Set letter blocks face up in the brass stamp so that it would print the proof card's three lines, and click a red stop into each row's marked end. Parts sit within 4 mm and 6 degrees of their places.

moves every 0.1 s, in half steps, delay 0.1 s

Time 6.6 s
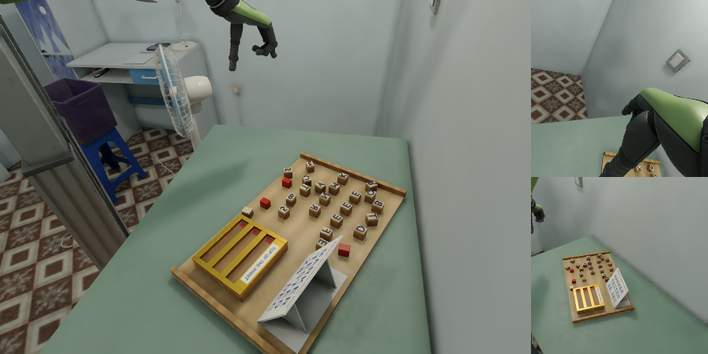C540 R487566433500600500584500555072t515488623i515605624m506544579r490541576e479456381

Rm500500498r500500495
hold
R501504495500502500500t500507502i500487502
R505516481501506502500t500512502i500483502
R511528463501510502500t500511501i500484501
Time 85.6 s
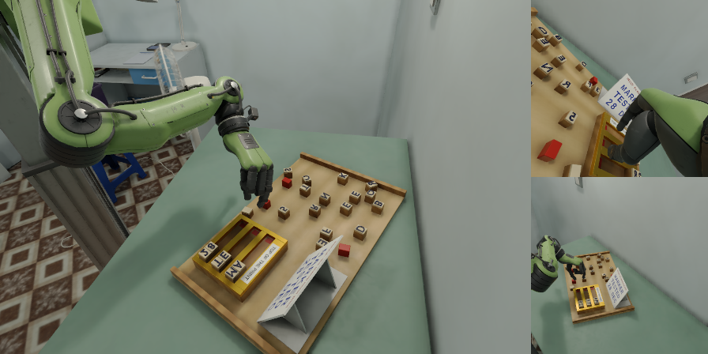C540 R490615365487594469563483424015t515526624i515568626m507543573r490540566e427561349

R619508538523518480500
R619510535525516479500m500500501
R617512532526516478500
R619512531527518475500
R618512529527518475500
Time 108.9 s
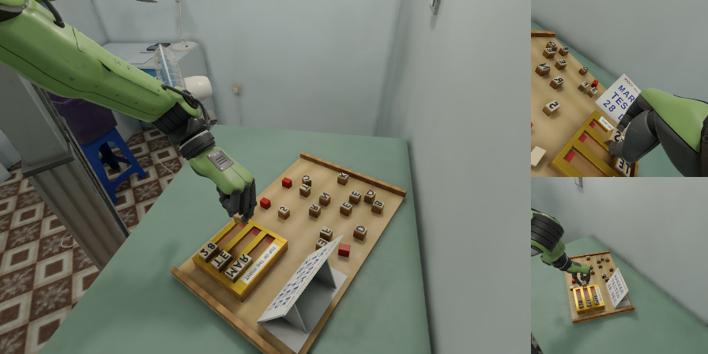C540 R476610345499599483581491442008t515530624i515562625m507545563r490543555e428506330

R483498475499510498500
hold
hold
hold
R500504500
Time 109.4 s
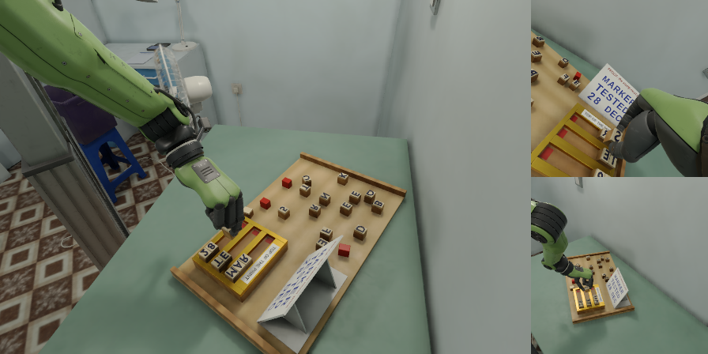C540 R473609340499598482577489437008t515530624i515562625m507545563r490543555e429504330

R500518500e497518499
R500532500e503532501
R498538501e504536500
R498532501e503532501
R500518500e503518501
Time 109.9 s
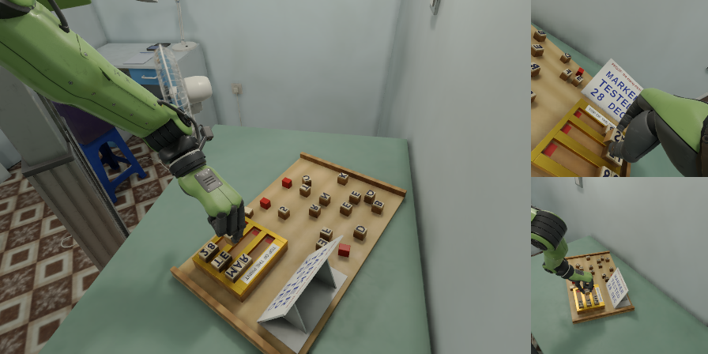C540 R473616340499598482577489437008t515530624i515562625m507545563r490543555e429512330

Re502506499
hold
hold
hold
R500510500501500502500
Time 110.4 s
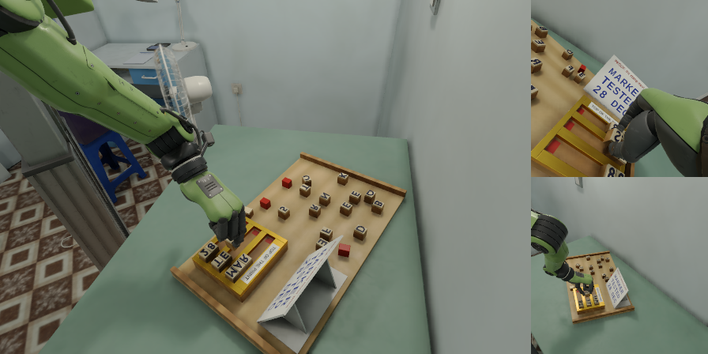C540 R473618340499598482577489437008t515530624i515562625m507545563r490543555e429512330

R500520500
R497520499499500503500
R497516499499500503500
R500512500
R501508502
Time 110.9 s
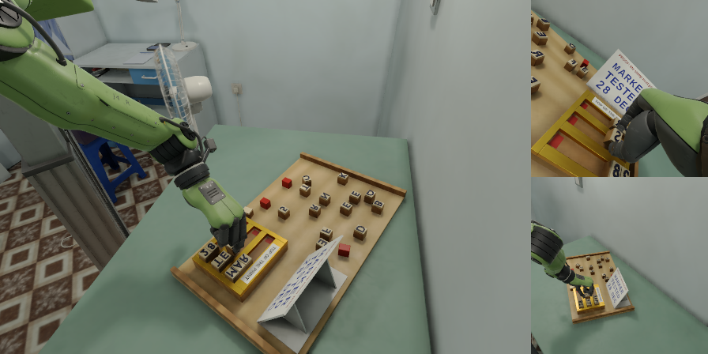C540 R473622340497598483577491437008t515530624i515562625m507545563r490543555e421520330

R499506503500500500500
R498504504
R496502505500500500500
R495500503
R496502500500500500500
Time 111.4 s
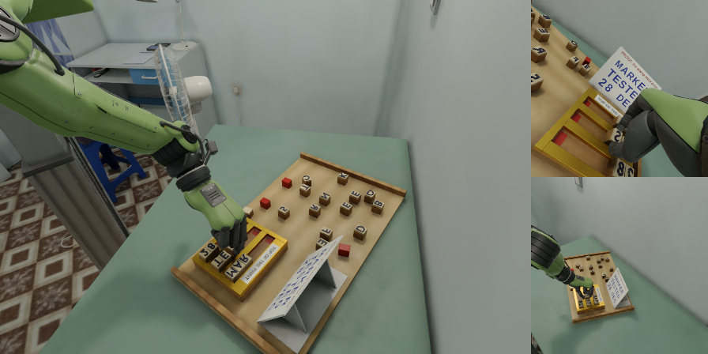C540 R472623340496598483577492437008t515531624i515562625m507545563r490543555e420522330

R496504498
R497504495
R496504493500500500500
hold
hold
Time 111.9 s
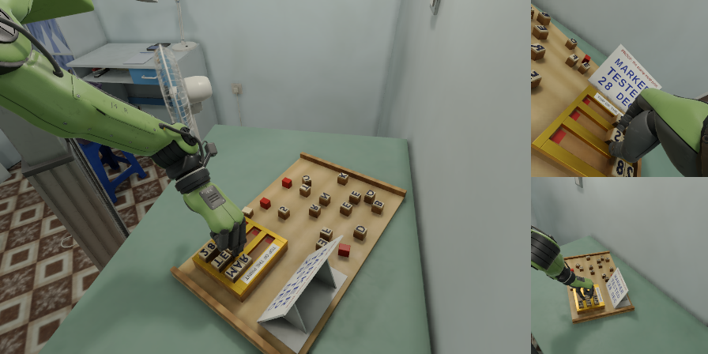C540 R472624339495598483577493437008t515531624i515562625m507545563r490543555e419522330

hold
R500500500t501509498i501491498
R500502500500500500500t500501500i500500501
Rt500499500i500501500
Rt500497500i500502500
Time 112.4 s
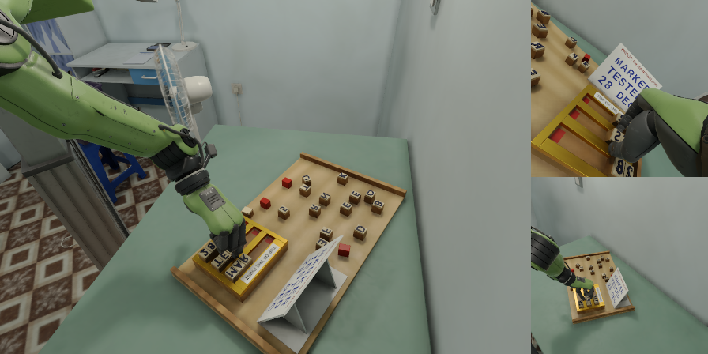C540 R472625339495598483577493437010t515529624i515564626m507545563r490543555e419522330

Rt500496500i500503499
hold
hold
Ri500502500
hold
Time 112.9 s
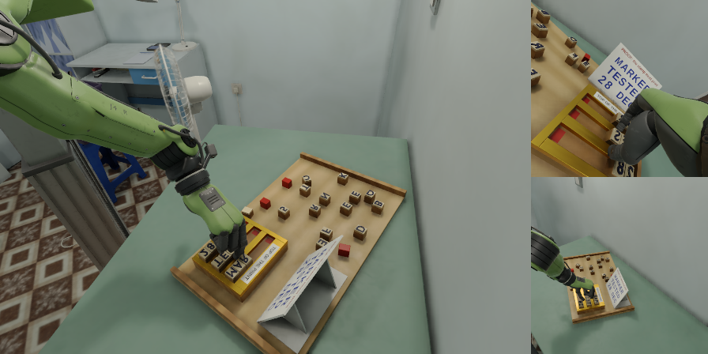C540 R472625339495598483577493437015t515526624i515566625m507545563r490543555e419522330

R500498500
R500490500
R502480503497496499500t500498500i500504500m500499504r500499503
R504470511494490501500i500503500m500500506r500499505
R506466527490482506500m499500506r500499505
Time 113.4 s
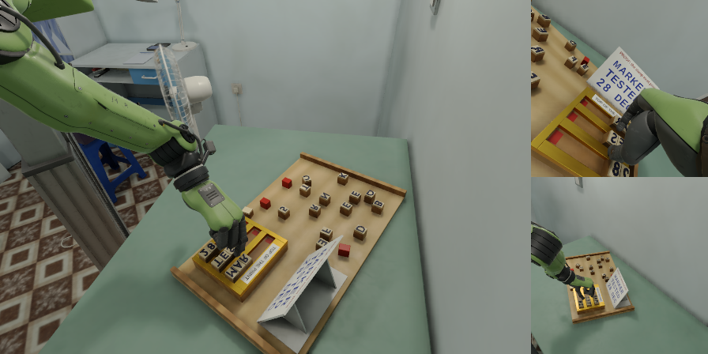C540 R472620340496598481579491440017t515525624i515570625m507544566r490542558e424517330

R513466546484472512500m499500506r500499505
R521474564483470514500m499500502r500499505
R523486584489478513500m500500502r500499505
R523500593499488510500m500500502r500499503
R519512588508500507500m500499503r500499502
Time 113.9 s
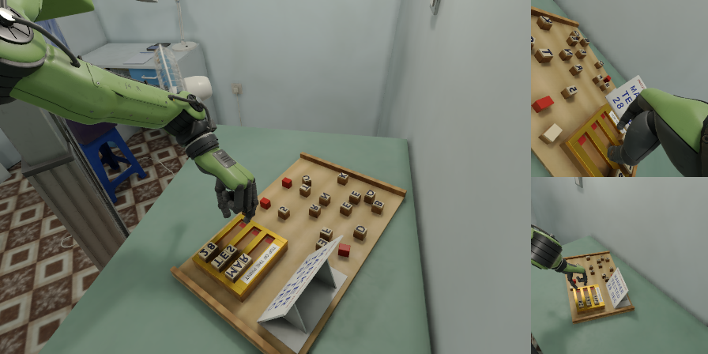C540 R477615358491595469591495458018t515524624i515570625m506544571r490541565e420530334

R511526572512508505500m500500502
R502538547512510505500m500500502
R497538527511508503500
R497522511507504500500
hold
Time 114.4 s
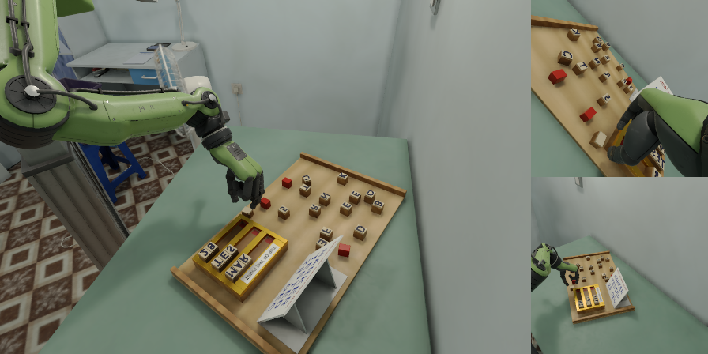C540 R477623370486597479588503452018t515524624i515570625m506544574r490540566e413547343

hold
R502512503501500502500
R505524509502498503500
R504528507504500502500
R502524503504500502500
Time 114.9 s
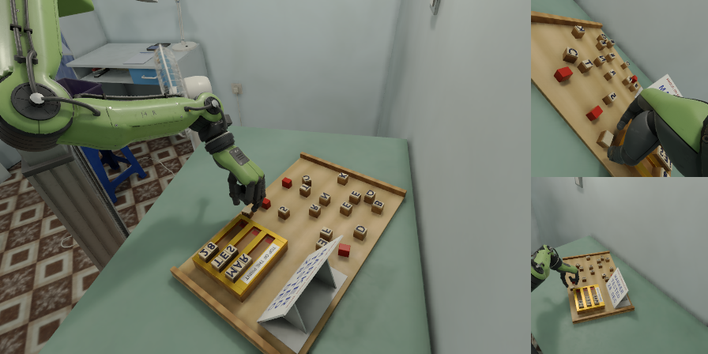C540 R478627371484597481588505452018t515524624i515570625m506544574r490540566e412550346

R501520502
R500516500501500502500t500504500i500496500
R500512500t500505500i500495500
R500508500t500505500
R500504500500500500500t500505500i500495500
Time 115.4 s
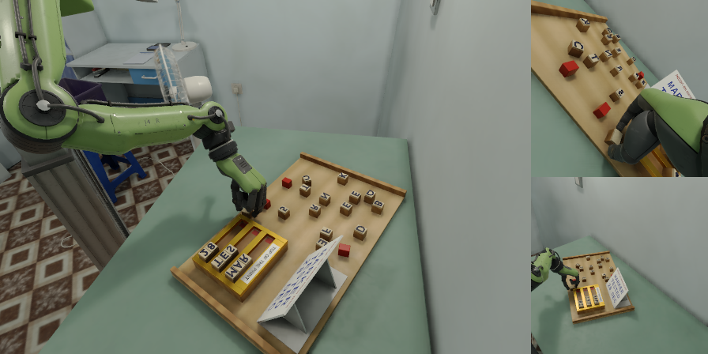C540 R478631371482597482587507452012t515528624i515566625m506544574r490540566e411553348

Rt500504500i500495500
Rt500500499i500499500
Rt501506498i501494498m500500499r500500499
Rt501512496i502488496m500500497r500500497
Rt501517495i502484494
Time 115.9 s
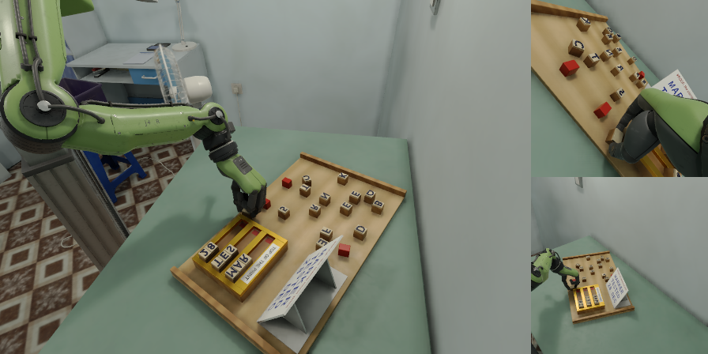C540 R478632371482597482587507452008t515530624i516563625m506544573r490540565e411553349

R500496500i502485495m500500497r500500497
R500484500499500498500m500500497r500500497
R498468501498500497500t502516495m500500497
R495452496496496493500m500500497r500500497
R491438489495494491500m500500497r500500497
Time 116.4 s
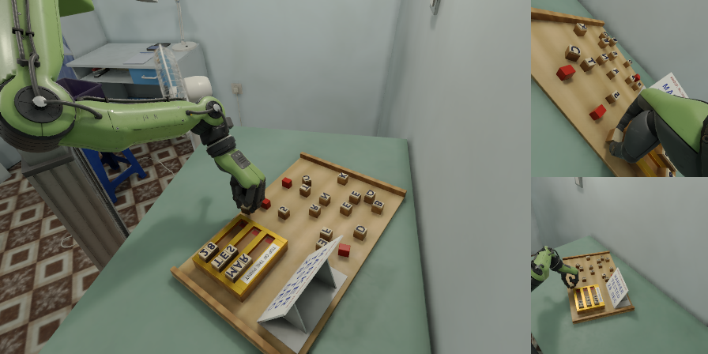C540 R478625371485597480588504453007t515531624i516563625m506544569r490540561e412548344

R483438478496492489500
R473446465497492490500m500500497r500501497
R460466451499500494500
R456486440498510497500m500500497
R461508432496520498500m500501498r500501499
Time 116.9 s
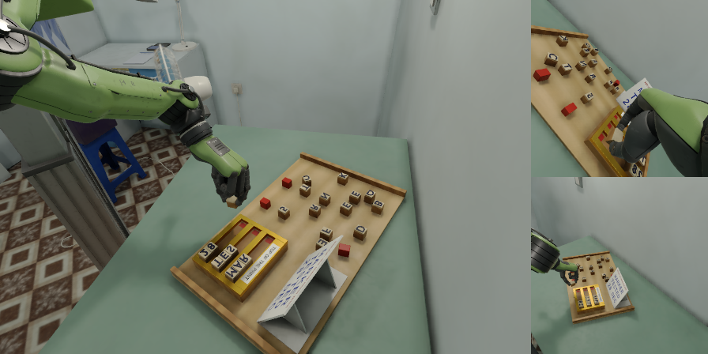C540 R470613359493597478589496454007t515531624i516563625m506544565r490541557e423521331

R470524432498526497500
R480528442497528495500
R489524458497524495500m500500499r499502499
R495514480498514497500
hold
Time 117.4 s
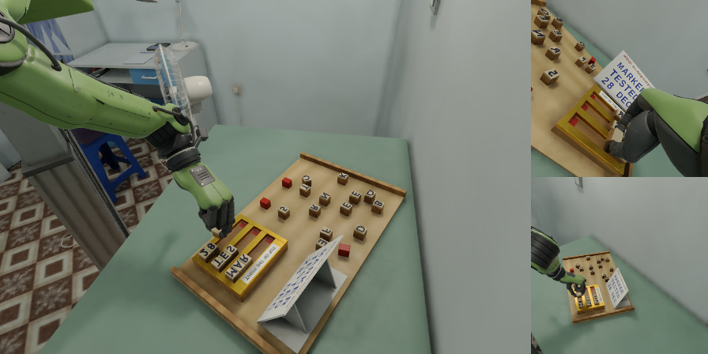C540 R466619346492597478577492437008t515531624i516563625m506545563r489543555e418522330

hold
hold
hold
R501508497498500501500
R502518499499502503500
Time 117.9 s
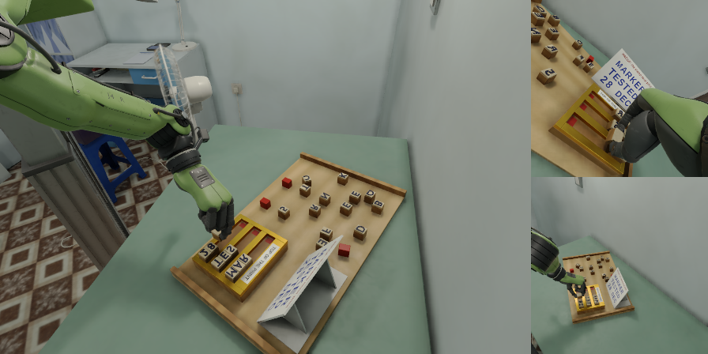C540 R466620346491597477577492437007t515531624i516563625m507545563r489544555e417523331

R500520500502502503500
R500518500
R500514500501500502500
R500508500
R498504501
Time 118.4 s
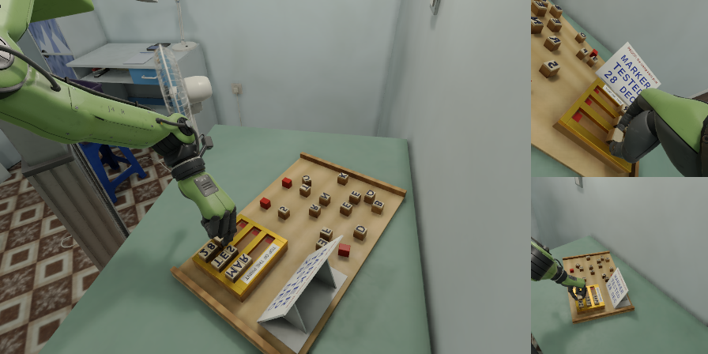C540 R466624346489597478577494436007t515531624i516563625m507545563r489544555e414529332

R496502505500500500500
R496502505
R495502503500500500500
R496504500
R498504497500500500500t502514496i502484495
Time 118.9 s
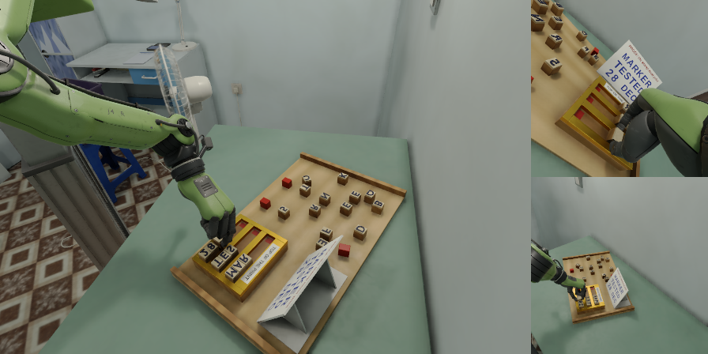C540 R465625346488597479576495436007t515532623i516564625m507545563r489544555e413529332

R497504495
R496502493
hold
hold
hold
Rt501507498i501491498
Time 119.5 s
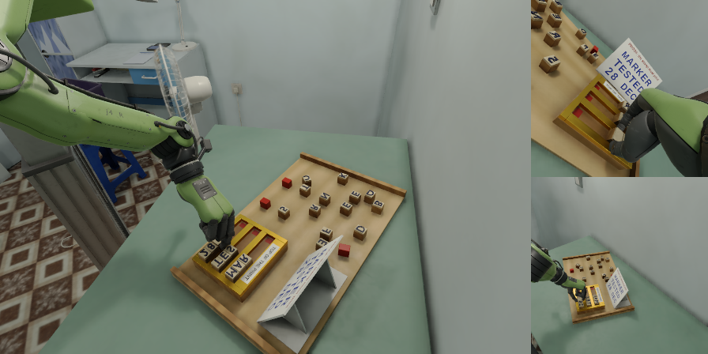C540 R465625345488597479576495436007t515532624i515564625m507545562r489544555e413529332

R501500497t500499500i500499500
Rt500498500i500501500
Rt500497500i500502500
hold
Ri500502500
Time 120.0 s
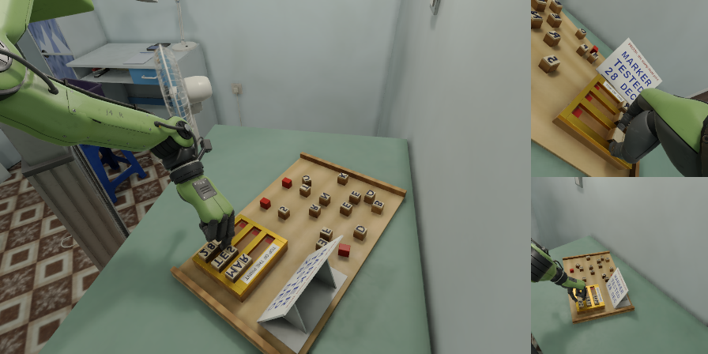C540 R465625345488597479576495436010t515530624i515565625m507545562r489544555e413529332

R500500500
Ri500503500
hold
R500498500i500503500
R500490500499500498500i500503500
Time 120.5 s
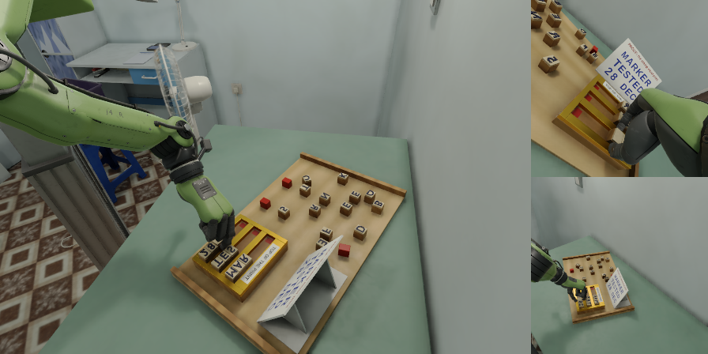C540 R465625345488597478576495436011t515529624i515566625m506545562r489544555e413529332

R504480502498498497500
R514468508497498495500t500499500i499500500m500500502r500499502
R532460519495498491500t500498500i500499500m500499506r500498505
R555458528496496489500t500498501m500498507
R577466534496496486500t500497501m500499509r501498508
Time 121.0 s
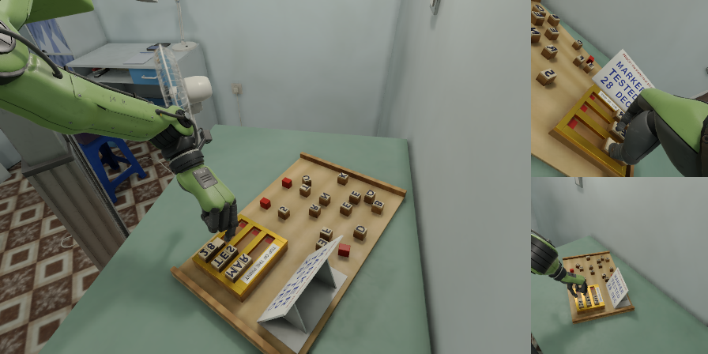C540 R470617348494597476577489437013t515528623i515568625m507544566r489542558e420524331

R594478536501496486500r501498507
R602490533506498487500r501499505
R607500529509498488500m500501502r500500502
R607506529510498490500
R608508528510500490500
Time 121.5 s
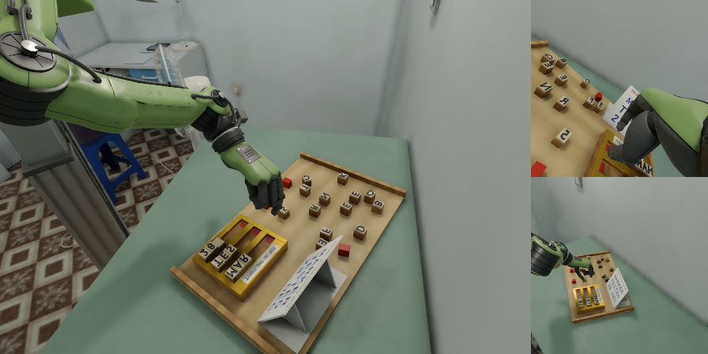C540 R496614357506598480577483438015t515526624i515568625m507543574r490540566e425539340

R608508528511500491500
R608508528511498491500
R607508529513498490500
R607510529514500492500
R601512527513500495500
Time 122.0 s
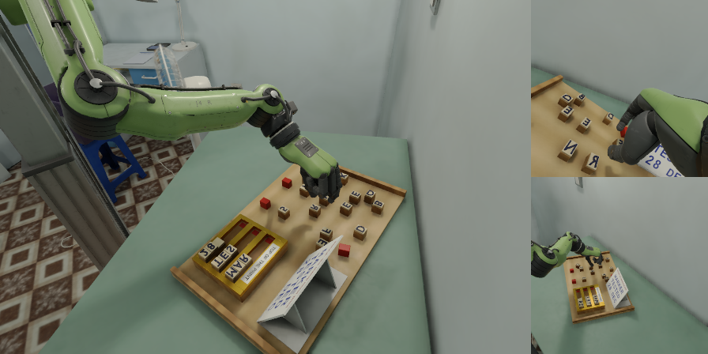C540 R526617366513599491576485437015t515526624i515568625m507544574r490540566e437554359

R593514525513498495500
R577516522511498496500
R556516516510498497500
R533514509507500496500
R513506502503500498500
